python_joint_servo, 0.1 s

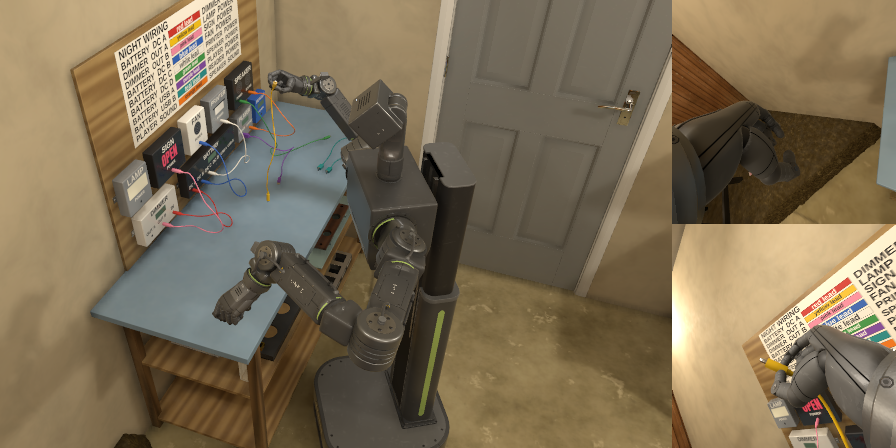R joints -34 42 86 113 133 -52 22, 291 -502 1255, 65 76 0, 66 -57 48, 1, tips 14 28 91, 15 46 92, 6 38 52, -9 37 47, -19 35 42. L joints 111 68 -100 130 66 -81 87, 473 242 1061, 5 -13 -99, -94 -35 0, 12, tips 14 -22 91, 14 -57 91, 5 -36 62, -8 -34 56, -18 -33 50. Torso joints 712. Base. Camera 449 1202 2120, -17 -75 -64, -98 19 3
right.servo_j([-0.588, 0.741, 1.501, 1.969, 2.314, -0.911, 0.381])
right.gripper.move(0.001)
right.move_thumb(0.014, 0.028, 0.091)
right.move_index(0.015, 0.046, 0.092)
right.move_middle(0.006, 0.038, 0.052)
right.move_ring(-0.009, 0.037, 0.047)
right.move_little(-0.019, 0.035, 0.042)
left.servo_j([1.935, 1.187, -1.741, 2.274, 1.153, -1.410, 1.518])
left.gripper.move(0.012)
left.move_thumb(0.014, -0.022, 0.091)
left.move_index(0.014, -0.057, 0.091)
left.move_middle(0.005, -0.036, 0.062)
left.move_ring(-0.008, -0.034, 0.056)
left.move_little(-0.018, -0.033, 0.050)
torso.move(0.712)
base.move(0.000, 0.000, 0.000)

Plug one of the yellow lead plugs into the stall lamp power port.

right.servo_j([-0.587, 0.739, 1.503, 1.962, 2.318, -0.918, 0.377])
right.gripper.move(0.000)
right.move_thumb(0.017, 0.042, 0.084)
right.move_index(0.018, 0.033, 0.084)
right.move_middle(0.006, 0.038, 0.051)
right.move_little(-0.018, 0.035, 0.043)
left.servo_j([1.937, 1.183, -1.739, 2.279, 1.154, -1.416, 1.524])
base.move(0.015, 0.025, 0.000)
